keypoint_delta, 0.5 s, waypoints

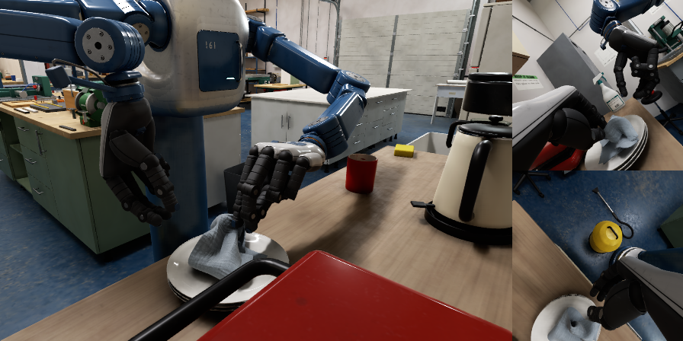R -161 241 499, 63 72 -29, -61 69 39, 20, tips 21 46 177, 33 87 179, 9 87 178, -14 57 94, -31 56 84. L -11 258 487, -38 75 -54, 43 66 61, 0, tips 21 -61 176, 36 -73 179, 9 -71 177, -15 -61 79, -31 -59 72. Camera 344, 0 32 95, 100 0 0

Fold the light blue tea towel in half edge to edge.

R500500500496504501502497498t500500500i500500500m500500500r500500500l500500500 L480498524512512509512514507t504469486i493519492m498514493r500500500l501501501
